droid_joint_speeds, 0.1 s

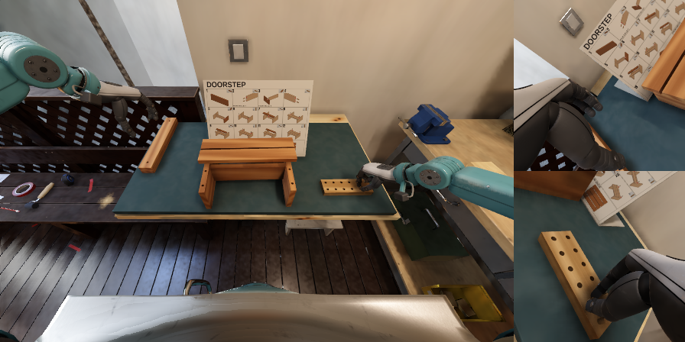R joints 50 75 -72 99 74 -31 1, 456 -383 62, 0 0 -100, 91 42 0, 0, tips 15 38 124, 16 57 125, 6 44 69. L joints 87 66 -74 99 79 -64 16, 532 331 278, 0 0 -100, -95 32 0, 71, tips 15 -4 124, 21 -90 125, 4 -90 125. Torso joints 408. Base. Head 0 52. Camera 114 0 583, 62 0 -78, 0 -100 0

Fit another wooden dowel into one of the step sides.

[0.05, 0.06, 0.04, 0.09, 0.03, -0.09, 0.02, 1.00, 0.000, 0.000, 0.000, 0.000, 0.000, 0.000, 0.000, 0.001, -0.026, 0.00, 0.00, 0.00, 0.00, 0.00, 0.00, 0.00, 0.25, 0.000, 0.000, 0.000, 0.000, 0.000, 0.000, 0.000, 0.000, 0.000, 0.000, 0.000, 0.000, 0.00, 0.00, 0.00]
